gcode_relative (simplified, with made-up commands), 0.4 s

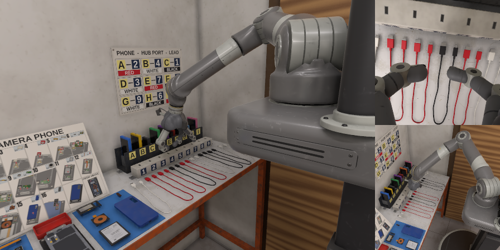R 622 -88 898, 26 0 -97, 6 -100 2, 28, tips 0 -27 158, 30 125 157, 0 24 160, -30 125 157. Base. Camera -108 535 1267, 68 -68 -27, -72 -70 -4

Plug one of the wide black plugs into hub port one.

G91 G1 X4.0 Y-0.4 Z0.8 A0.6 B0.2 C-1.7 S27.7
